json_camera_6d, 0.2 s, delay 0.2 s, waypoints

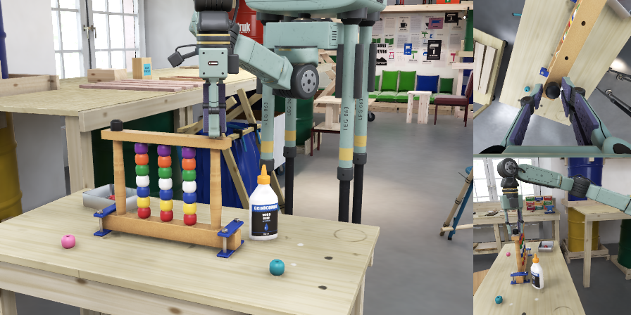R -43 -62 983, 0 97 23, -2 -23 97, 34. Camera 414, 0 -97 -23
{"arm": {"position": [-0.043, -0.062, 0.983], "rotation": [-1.000, 0.005, -0.022, -0.023, -0.226, 0.974], "gripper": 0.034}}

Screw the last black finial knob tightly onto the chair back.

{"arm": {"position": [-0.042, -0.062, 0.984], "rotation": [-0.841, 0.125, -0.527, -0.542, -0.198, 0.817], "gripper": 0.034}}
